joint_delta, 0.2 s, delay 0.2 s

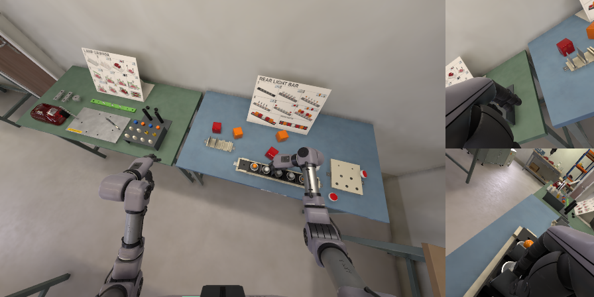R joints 14 18 79 56 -89 -83, 458 -295 73, -1 3 -100, 17 99 3, 0, tips 15 42 124, 21 54 125, 5 53 126, -12 43 55, -28 40 51. L joints -10 14 132 10 -84 10, 400 309 232, 0 0 -100, -100 0 0, 96, tips 15 12 123, 26 -105 124, 5 -106 125, -16 -106 122, -40 -102 103. Torso joints 652. Base. Head 0 66. Camera 220 0 892, 41 0 -91, 0 -100 0

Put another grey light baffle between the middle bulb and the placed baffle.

R502495475496513481500t504530485i499483492m500485492r500500500l500500500 Lt500500500i500500500m500500500 B500500500
